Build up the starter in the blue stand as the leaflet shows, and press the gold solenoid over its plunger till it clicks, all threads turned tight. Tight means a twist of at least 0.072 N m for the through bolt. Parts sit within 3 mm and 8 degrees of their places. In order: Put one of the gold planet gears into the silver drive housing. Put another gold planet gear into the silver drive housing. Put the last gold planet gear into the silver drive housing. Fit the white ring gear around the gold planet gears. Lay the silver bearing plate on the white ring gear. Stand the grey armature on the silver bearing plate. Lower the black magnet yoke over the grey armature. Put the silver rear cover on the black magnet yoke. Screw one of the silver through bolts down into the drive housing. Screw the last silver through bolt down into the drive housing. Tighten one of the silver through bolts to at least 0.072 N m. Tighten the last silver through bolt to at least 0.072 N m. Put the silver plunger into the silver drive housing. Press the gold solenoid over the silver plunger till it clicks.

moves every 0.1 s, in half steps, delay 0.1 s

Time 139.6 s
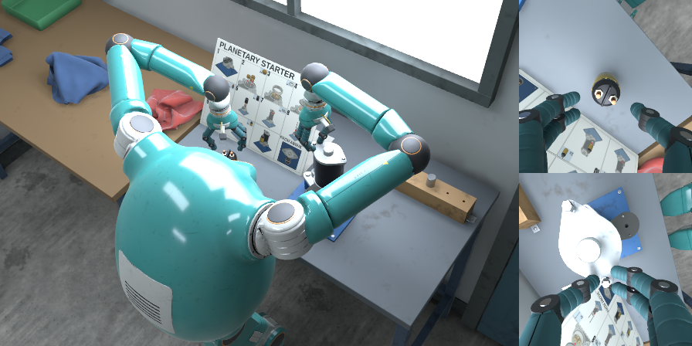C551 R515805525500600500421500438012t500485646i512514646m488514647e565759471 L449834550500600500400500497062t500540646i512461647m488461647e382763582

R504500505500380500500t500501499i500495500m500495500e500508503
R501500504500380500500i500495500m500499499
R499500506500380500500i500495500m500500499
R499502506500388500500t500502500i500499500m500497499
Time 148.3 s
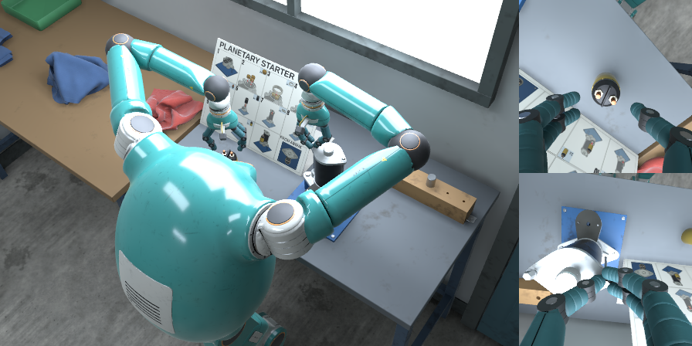C551 R513804525500600500417500555000t500491645i512504644m488509646e564755470 L450834550500600500400500497062t500540646i512461647m488461647e382763582

R496502508501620502500i500500501m500496499
R498502507501620502500
R499502508500620500500e496480501
R499502508500620500500
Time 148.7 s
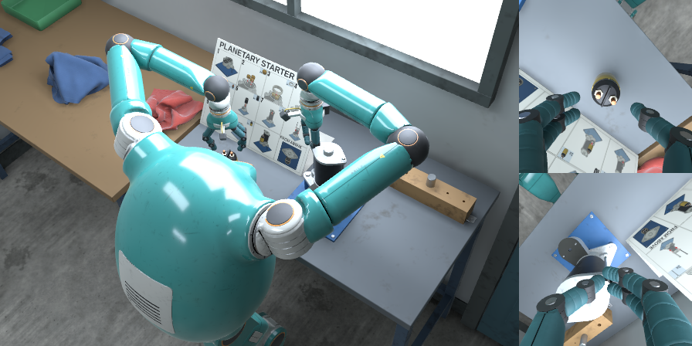C551 R513804526500600501491499600000t500491645i512504645m488509646e563752471 L450834550500600500400500497062t500540646i512461647m488461647e382763582

R501502509500620500500
R503502508501620502500
R505502506501620502500e496480495
R505502504500618500500e495478494
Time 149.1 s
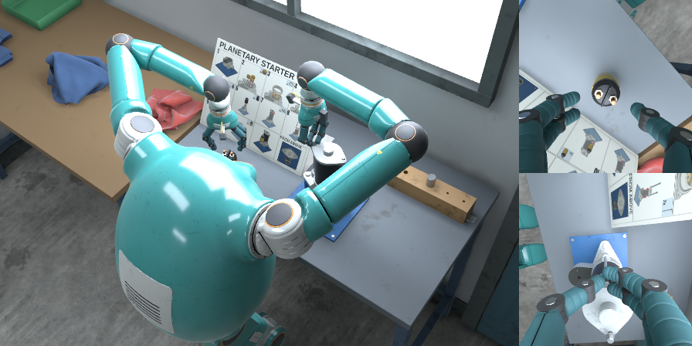C551 R513804527500600501571499570000t500491645i512504645m488509647e562748471 L450834550500600500400500497062t500540646i512461647m488461647e382763582

R505502504500618500500
R507502502500620500500
R506502501500620500500e498480494
R506502501500612500500
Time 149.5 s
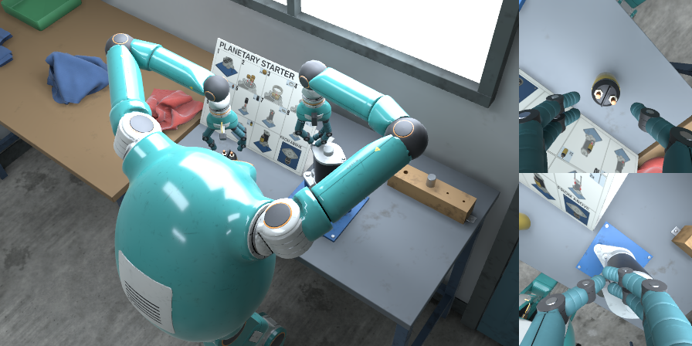C551 R514804528500600501599500490000t500491645i512504645m488510647e562744470 L449834550500600500400500497062t500540646i512461647m488461647e382763582

R504502499500570500500
R503500500500526500500
Rm500494498
R500502500500500500500
